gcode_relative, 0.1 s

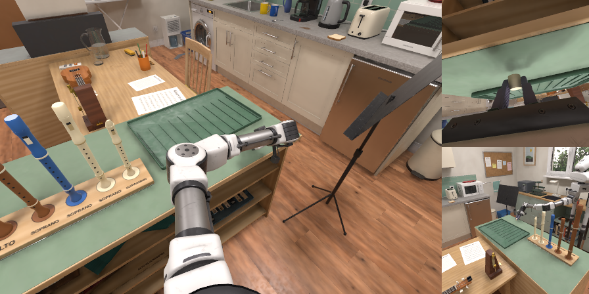R 922 -87 41, 55 43 -72, -62 79 0, 24. Base. Camera 252 4 645, 72 3 -69, 5 -100 0

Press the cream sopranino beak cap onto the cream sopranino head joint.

G91 G1 X-4.2 Y8.5 Z17.9 A0.0 B0.0 C0.0 S0.4
